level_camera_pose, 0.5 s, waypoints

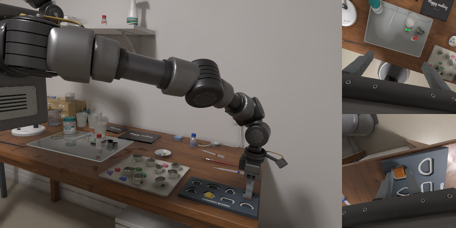R 294 420 715, 0 100 0, -39 0 -92, 29. L -467 49 1026, 7 97 25, 96 0 -28, 110. Base. Camera 1209, 1 22 97, 100 -6 0
R574605429500600500461500408029 L383512506507597525596500472110 B500500500

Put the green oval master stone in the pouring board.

R561599434500600500462500408029
